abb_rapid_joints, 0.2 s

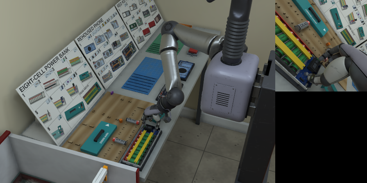R joints 95 21 50 136 31 83 -50, 333 1 49, 0 0 -100, 100 2 0, 26, tips 13 13 104, 12 66 106, 5 36 62, -8 34 55. Torso joints 827. Base. Camera -64 1010 1065, 33 -72 -61, -92 -40 -1
MoveAbsJ [94.6,21.4,49.7,136.0,31.0,82.5,-50.3], vmax, fine, tool0;
g_MoveTo 25.7;
Set_thumb [12.7,12.7,104.3];
Set_index [12.1,65.9,105.5];
Set_middle [5.2,36.1,62.0];
Set_ring [-8.3,33.9,55.1];
Set_torso [827.1];
Set_base [0.0,0.0,0.0];

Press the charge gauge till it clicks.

MoveAbsJ [92.5,20.2,49.5,137.2,30.0,85.9,-47.9], vmax, fine, tool0;
g_MoveTo 25.9;
Set_thumb [12.7,12.8,104.3];
Set_index [12.0,66.4,105.5];
Set_middle [5.2,36.1,62.2];
Set_ring [-8.4,34.6,54.8];
